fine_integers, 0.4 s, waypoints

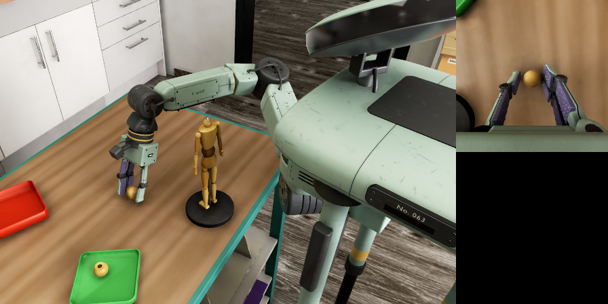R 604 221 28, -4 34 -94, 100 10 -1, 43. Base. Camera -71 600 741, 52 -58 -62, -74 -68 1
60396,22109,2804,-19191,-21174,-3354,4264,0,0,0

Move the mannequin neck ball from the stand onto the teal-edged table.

60454,21918,4016,-19198,-21178,-3355,4287,-19,14,2
